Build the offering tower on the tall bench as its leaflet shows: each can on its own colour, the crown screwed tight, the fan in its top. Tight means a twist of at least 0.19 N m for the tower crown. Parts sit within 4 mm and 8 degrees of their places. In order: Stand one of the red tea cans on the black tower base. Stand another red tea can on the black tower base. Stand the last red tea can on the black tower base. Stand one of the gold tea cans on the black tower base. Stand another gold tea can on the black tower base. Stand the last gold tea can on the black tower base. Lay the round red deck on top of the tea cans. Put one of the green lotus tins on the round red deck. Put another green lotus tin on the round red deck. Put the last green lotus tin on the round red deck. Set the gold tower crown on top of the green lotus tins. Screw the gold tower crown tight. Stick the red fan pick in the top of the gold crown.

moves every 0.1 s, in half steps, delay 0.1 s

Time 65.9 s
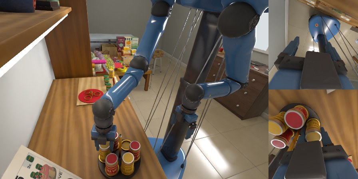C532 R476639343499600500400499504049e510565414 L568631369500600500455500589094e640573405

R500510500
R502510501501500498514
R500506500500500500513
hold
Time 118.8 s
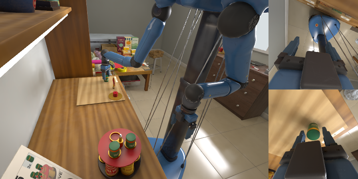C532 R444650536500600500536500593062e511588493 L568631369500600500455500589094e640573405

R500500500499500502469
hold
hold
hold
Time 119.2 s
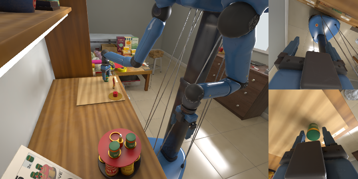C532 R444650536500600500536500593062e511588493 L568631369500600500455500589094e640573405

hold
hold
hold
hold
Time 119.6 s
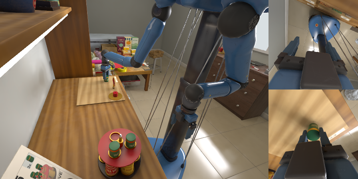C532 R444651536500600500536500593042e511588493 L568631369500600500455500589094e640573405

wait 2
R501486498
R502470497502500501500
R505452482503500502500
R510438463502500504500
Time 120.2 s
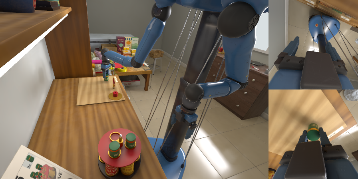C532 R444646535499600501536500593042e512588492 L568631369500600500455500589094e640573405

R516438439502500504500
R522444419502500504500
R525456407501502506500
R524464401499502504500
